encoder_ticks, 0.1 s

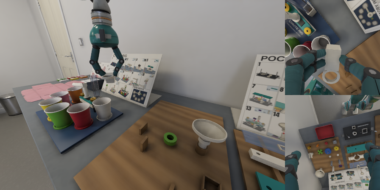R joints 99 103 -55 124 124 -106 -39, 285 -332 369, 0 0 -100, 0 100 0, 126, tips 0 -75 146, 12 74 147, -12 74 147. L joints 70 107 -63 120 -77 80 -1, 337 419 202, 0 1 -100, 84 -54 0, 25, tips 0 22 145, 12 -20 147, -12 -21 146. Torso joints 482. Base. Head 46 24. Camera 173 66 272, 64 66 -41, 72 -70 0
3171,3223,1421,3463,3460,842,1604,126,0,-75,146,12,74,147,-12,74,147,2848,3267,1327,3417,1176,2960,2033,25,0,22,145,12,-20,147,-12,-21,146,482,0,0,2048,2570,2321

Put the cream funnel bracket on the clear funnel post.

3171,3223,1421,3463,3460,841,1604,126,0,-75,146,12,74,147,-12,74,147,2827,3321,1323,3359,1204,2958,1743,10,0,3,138,12,-4,141,-12,-8,141,482,0,0,2048,2569,2321
